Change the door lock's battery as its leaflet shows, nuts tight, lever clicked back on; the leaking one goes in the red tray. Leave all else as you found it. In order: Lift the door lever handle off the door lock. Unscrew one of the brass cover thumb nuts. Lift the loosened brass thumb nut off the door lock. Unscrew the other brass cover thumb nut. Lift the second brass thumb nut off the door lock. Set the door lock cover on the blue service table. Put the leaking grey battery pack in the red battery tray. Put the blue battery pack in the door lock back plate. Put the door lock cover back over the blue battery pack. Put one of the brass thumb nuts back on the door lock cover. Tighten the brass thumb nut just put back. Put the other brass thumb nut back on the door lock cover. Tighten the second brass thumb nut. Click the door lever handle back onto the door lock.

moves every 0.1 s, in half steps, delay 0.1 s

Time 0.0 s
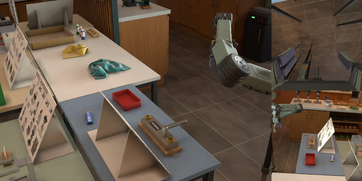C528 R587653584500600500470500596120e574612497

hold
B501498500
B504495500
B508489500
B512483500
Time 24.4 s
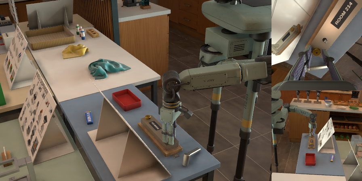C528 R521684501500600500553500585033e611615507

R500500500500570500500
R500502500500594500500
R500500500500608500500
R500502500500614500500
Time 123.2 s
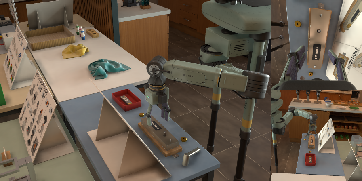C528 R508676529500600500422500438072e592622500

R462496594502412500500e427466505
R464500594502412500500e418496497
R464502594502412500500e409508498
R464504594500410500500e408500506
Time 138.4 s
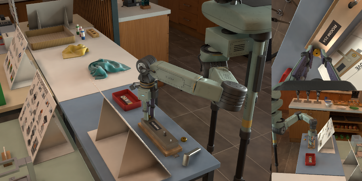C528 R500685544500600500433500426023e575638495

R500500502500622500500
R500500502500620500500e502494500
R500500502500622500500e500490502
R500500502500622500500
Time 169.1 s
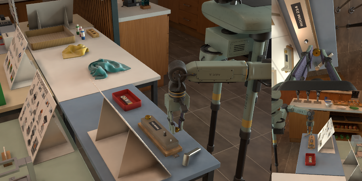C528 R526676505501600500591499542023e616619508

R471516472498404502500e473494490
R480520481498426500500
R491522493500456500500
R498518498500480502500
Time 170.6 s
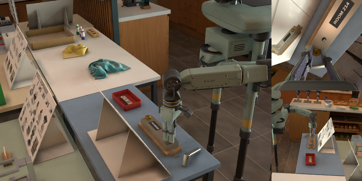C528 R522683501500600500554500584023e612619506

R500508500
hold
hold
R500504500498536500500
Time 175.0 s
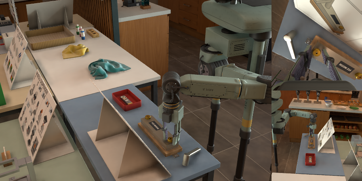C528 R522685501500600500406500534033e612633502

R500500500500386500500
R500500500500386500500
R500500500500386500500
R500498500500388502500e502460514
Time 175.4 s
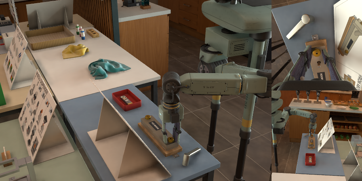C528 R522685501501600500412500453033e612627503

R500498500500388502500
R500498500500388500500e501476508
R500500500500386500500e500498500
R500500500500386500500
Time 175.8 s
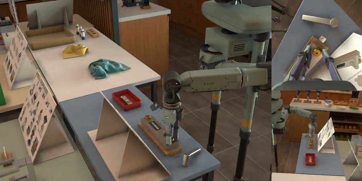C528 R522685500500600500475500403033e612621505

R500500500500388500500e500502500
R500498500500386500500e500500500
R500500500500386502500e502502500
R500500500498386500500e502504498
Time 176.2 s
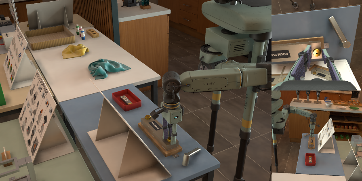C528 R522685500500600500555500416033e612620505

R500500500500388500500
R500500500500386500500e500500500
R502500500500388500500e500502500
R500500500500386500500e500504498
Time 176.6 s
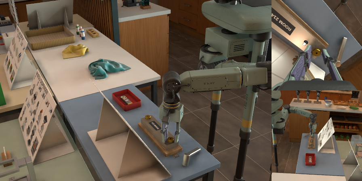C528 R522685501500600500599500483033e612621505

R500500500500386500500e500502498
R500500500500386500500e500494502
R500500500500386500500e500506498
R500498500500396500500e500506498
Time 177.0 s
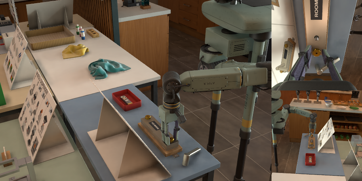C528 R522685500500600500579500561033e612621505

R498498500500412500500
R500500500500438500500
R500500500500472500500
hold
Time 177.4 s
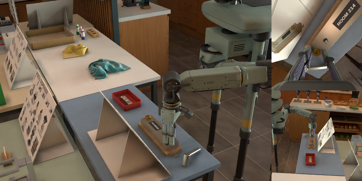C528 R522684501500600500543500590033e612619506

hold
R500500500500500500483
hold
hold
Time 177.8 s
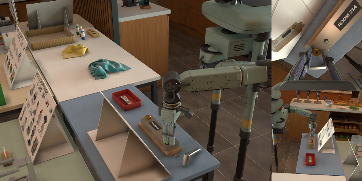C528 R522684500500600500543500590026e612619506

hold
hold
hold
R500500500498508500492
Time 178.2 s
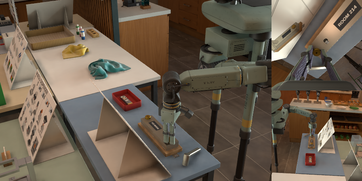C528 R522684501500600500543500590023e612619506

R500500500500538500500
R500500500500574500500
R500500500500602500500
R500500500500614500500
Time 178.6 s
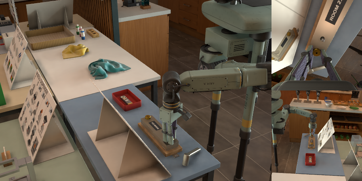C528 R522684501500600500580500560023e612623505

R500500500500616500500e500542488
R500500500500620500500
R500500500500620500500
R500500500500620500500
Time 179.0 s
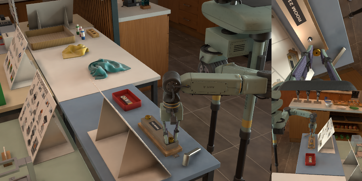C528 R522684500500600499598500479023e612631502

R500500500500620498500
R500500500500620498500
R500500500500618500500
R500500500500618500500e500502500
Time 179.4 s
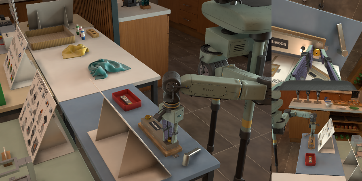C528 R522685500500600499547500412023e611637501

R500500500500620498500
R500500500500620498500
R500500500500620498500e500506498
R500500502500620500500e503482504
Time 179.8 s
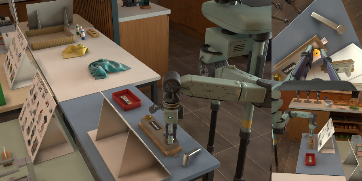C528 R522685500500600499463500407023e611638501

R500500500500622500500
R500500500500618498500
R500500500500618498500e500494500
R500502500500622498500
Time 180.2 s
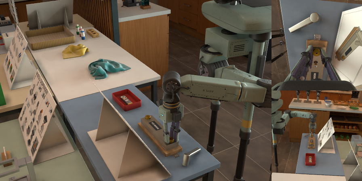C528 R522685500500600499405500469023e611637501

R500502500500622498500
R500502500500620498500e500498500
R500502500500618498500e502486502
R500502500500618498500
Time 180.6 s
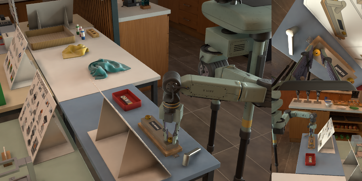C528 R522685501500600500415500553023e611637501

R500502500500606498500
R500502500500584500500
R500502500500548500500
hold
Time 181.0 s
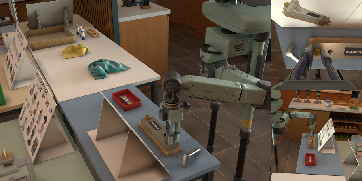C528 R522685501500600500460500592023e611640500

hold
R500500500500500500500
hold
R500500500500500500510
hold
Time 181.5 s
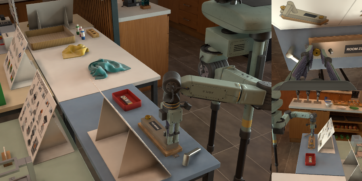C528 R522685501500600500462500592024e611640500

hold
hold
R500500500500494500500
R500500500500462500500
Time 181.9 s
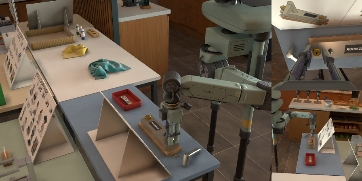C528 R522685501500600500460500592033e611640500

R500500500500426500500
R500500500500398500500
R500500500500388500500e505468507
R500500500500384500500
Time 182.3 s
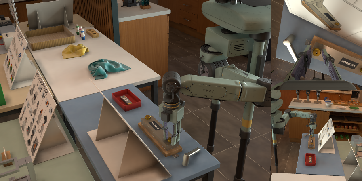C528 R521685501500600500412500548033e611635501

R502500500500380500500
R500500500500382502500
R500500500500378502500
R500500500500380500500
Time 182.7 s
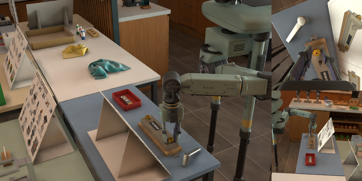C528 R522685501500600500407500463033e612628503

R500500500500380500500
R500500498500378500500
R502500500500380502500
R500498500500382502500e501490504
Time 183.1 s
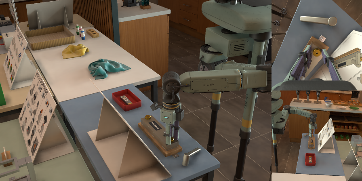C528 R522685500500600500470500405033e612621505

R500500500500382500500
R500500500500380500500e498508498
R500500500500378500500
R500500500500380502500e500508498
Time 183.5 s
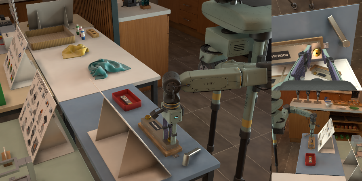C528 R522685501500600500554500416033e612621505

R500500500500382500500e500504498
R500500500500380500500e500494502
R500500500500380500500e500500500
R500500500500380500500e500494502
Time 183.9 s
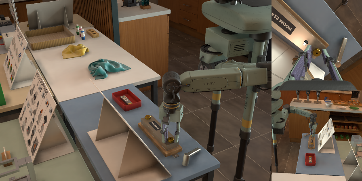C528 R522685500500600500599500487033e612621505

R500500500500382500500e500506498
R500500500500380500500e500500500
R500500500500384500500
R500500500500396500500
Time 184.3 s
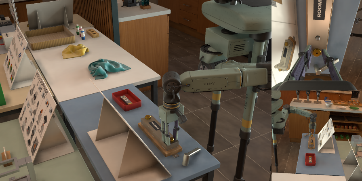C528 R522685501500600500575500566033e612619506

R500498500500416500500e499488504
R502500500500452500500
hold
R500500500
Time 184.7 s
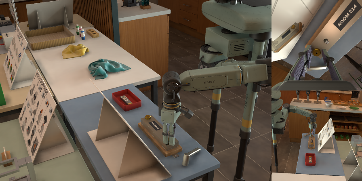C528 R522685500500600500543500590033e612617507

hold
R500500500500500500484
hold
hold
hold
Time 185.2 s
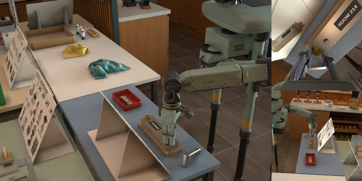C528 R522685501500600500543500590024e612617507

hold
hold
R500500500500506500492
R500500500500538500500
